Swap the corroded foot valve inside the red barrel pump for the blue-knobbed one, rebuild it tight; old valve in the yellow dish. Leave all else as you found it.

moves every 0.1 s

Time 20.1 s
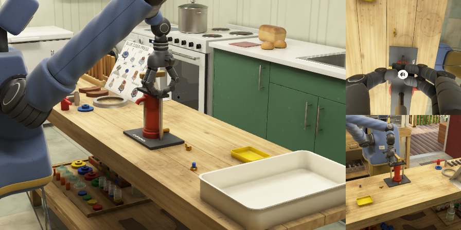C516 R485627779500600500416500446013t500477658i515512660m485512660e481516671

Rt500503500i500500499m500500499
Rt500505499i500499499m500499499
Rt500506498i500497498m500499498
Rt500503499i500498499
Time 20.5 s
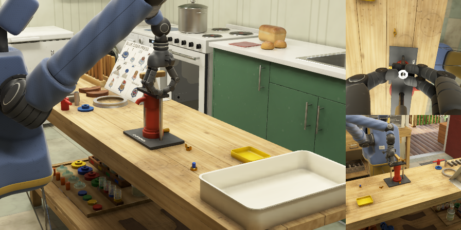C516 R485627779500600500416500446012t500479658i515513660m485512660e481516671

Ri500497499
hold
hold
R499494501t500503499
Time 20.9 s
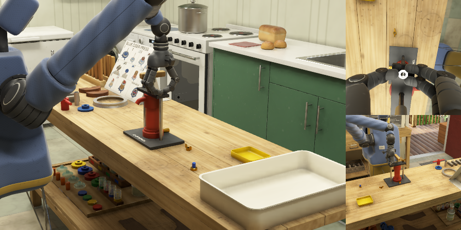C516 R485627779500600500416500446011t500479658i515512660m485513660e481516671

R499488501
R498483501i500497498
R498481500m500497499e492492496
R499483496
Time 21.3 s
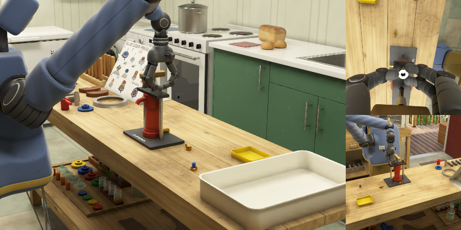C516 R485621779500600500416500446011t500479658i515513660m485513660e479513670

R500487490
R502498476
R502511463
R502526456e508518460
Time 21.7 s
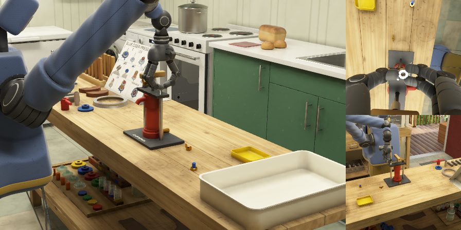C516 R486620769500600500416500446011t500479658i515513660m485513660e478515660

R502538458e511522463
R502546465e515527471
R501552472e518530479
R501555479e520530487
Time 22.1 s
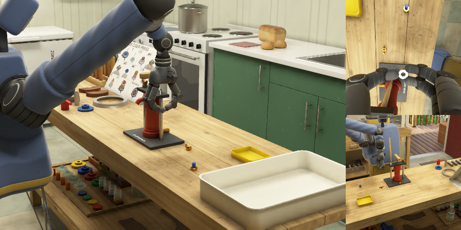C516 R488640753500600500416500446011t500479658i515513660m485513660e484525647

R500557484e522530494
R499558489e523531500
R499556493
R499548496e526541501
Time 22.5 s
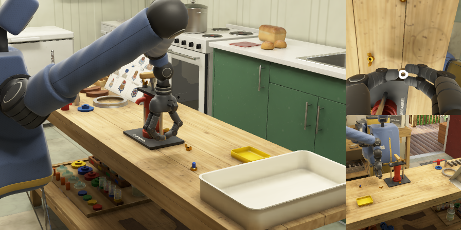C516 R488666748500600500416500446011t500479658i515513660m485513660e494538648

R499538498e523540500
R498525499
R498513500
R498504501
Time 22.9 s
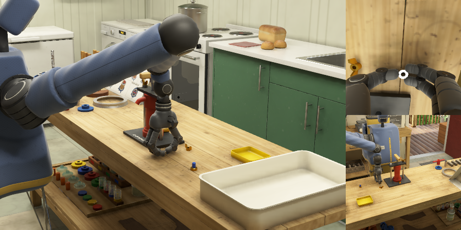C516 R488678747500600500416500446011t500479658i515512660m485513660e500549649

hold
hold
R499499500
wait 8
Rt500501499i500498499m500499499
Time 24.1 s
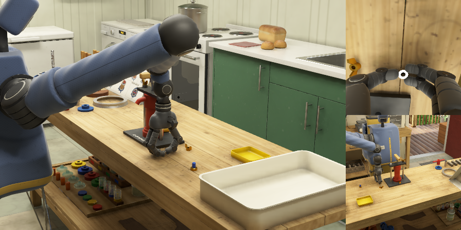C516 R488678747500600500416500446011t500479658i515512660m485512660e500549649

Rt500499500i500501500m500501500
Rt500498500i500502500m500502500
Rt500497500i500503500m500503500
Rt500496500i500504500m500504500
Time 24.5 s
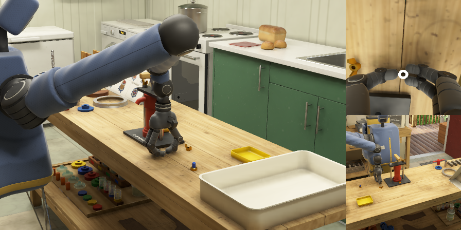C516 R488678747500600500416500446016t500476658i515514660m485514660e500549649

R499497501t500491502i500513500m500513500
R499487501t500484502i500517500m500517500
R499473501t500490500i500514500
R498456502t500498499m500508500e485479489
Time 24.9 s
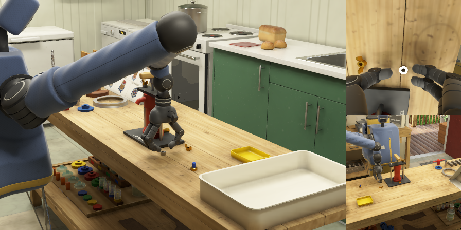C516 R488671747500600500416500446044t500463659i515530660m485530660e499547647

R498444503e481473489
R496437506e479471492
R495436510e479471497
R494437514e480470503
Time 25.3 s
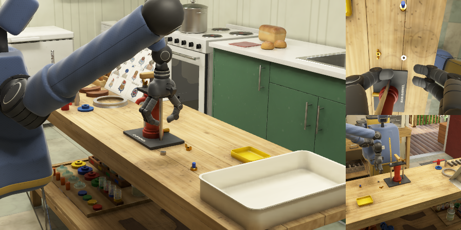C516 R487644750500600501416501446043t500467659i515532660m485532660e489534644

R492438519e481470509
R489440524e482470515
R487442528e482471521
R484446534e483471527
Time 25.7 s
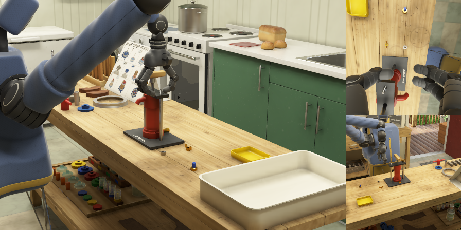C516 R482619760500600500416500446043t500467659i515532660m485532660e481520650

R482451539e480470533
R480458544e472463539
R478464549e473467543
R476474554e484478547
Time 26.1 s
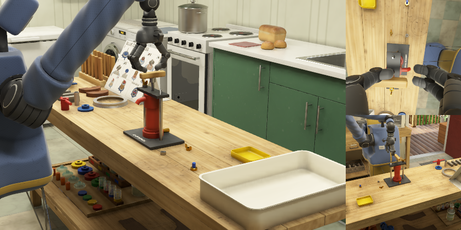C516 R473602780500600499416500446043t500467659i515532660m485532660e469505667

R475485556e493489550
R476500554e500498549
R478513548e505505545
R485521532
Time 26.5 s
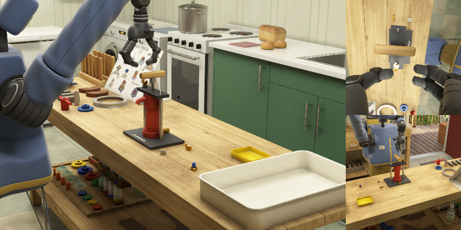C516 R464603802500600499416500446043t500467659i515532660m485532660e466502689

R492522516
R496514504
hold
hold
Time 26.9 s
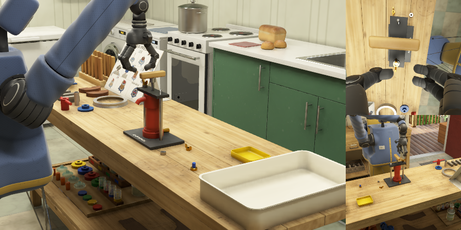C516 R462609803500600500416500446043t500467659i515532660m485532660e469504693

hold
hold
hold
R494500495t500495504i500508508m500508508
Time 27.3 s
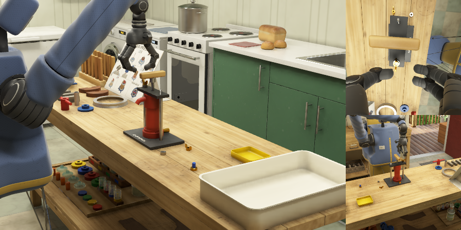C516 R462609803500600500416500446043t500466659i515532660m485532660e470505693

R488501489t500491513i500515518m500515518
R485502486t500485517
R485504486t500489513
R486508487i500502503m500502503e504503490
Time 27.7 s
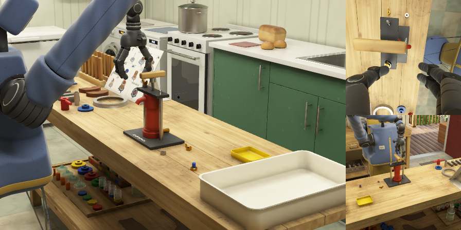C516 R457611797500600500416500446073t500452676i515547678m485547678e471505689

R488512489t500497502e506504493
R492515493t500500499e508507496
R497515497t500500499
R505510497
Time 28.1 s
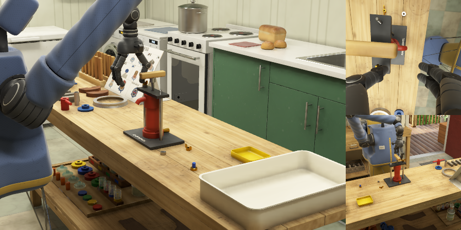C516 R455617795500600500416500446074t500451676i515548678m485548678e473507687

R513502498
R516499501
R515499507
R512499517
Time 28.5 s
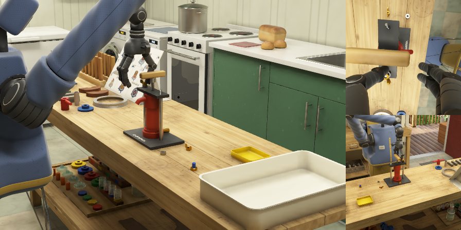C516 R462617796500600500416500446072t500453676i515548678m485548678e475509687

R507499525
R496499526t500497501e496498523
R484499522
R475498510
